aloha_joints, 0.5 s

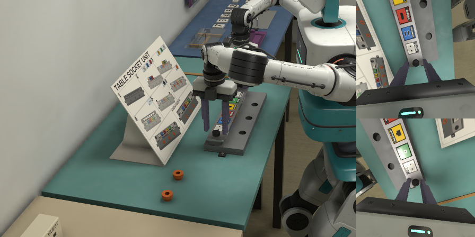R joints 101 72 -98 135 -86 89 -165, 320 -274 65, 0 0 -100, 73 -69 0, 34. L joints 113 23 -111 106 -72 74 146, 411 68 77, 0 0 -100, -94 35 0, 51. Torso joints 330. Base. Camera 375 1555 965, 9 -87 -49, -100 -7 -7
[1.977, 0.399, -1.939, 1.844, -1.258, 1.290, 2.549, 0.40, 1.768, 1.262, -1.710, 2.349, -1.494, 1.562, -2.872, 0.27, 0.330, 0.000, 0.000, 0.000]

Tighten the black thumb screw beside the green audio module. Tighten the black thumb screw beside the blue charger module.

[1.957, 0.395, -1.954, 1.846, -1.281, 1.270, 2.556, 0.08, 1.768, 1.263, -1.710, 2.349, -1.493, 1.562, -2.872, 0.00, 0.330, 0.000, 0.000, 0.000]
